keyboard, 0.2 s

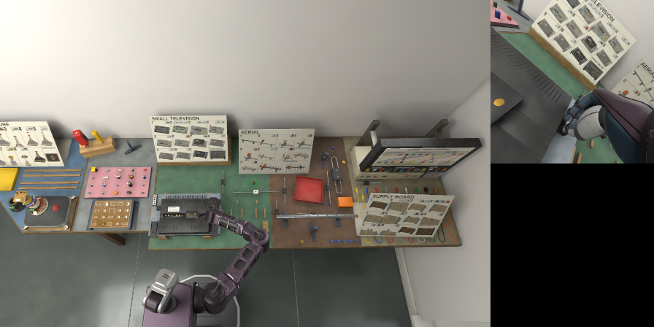R -157 1612 516, -2 100 1, -1 -1 100, 1, tips 13 33 105, 20 48 106, 5 45 105, -8 34 52, -18 34 47. Base. Camera 2472, 1 90 43, 100 -1 0

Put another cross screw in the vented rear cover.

> z4 thumb 0 -4 0 index 0 5 0 middle 0 4 0
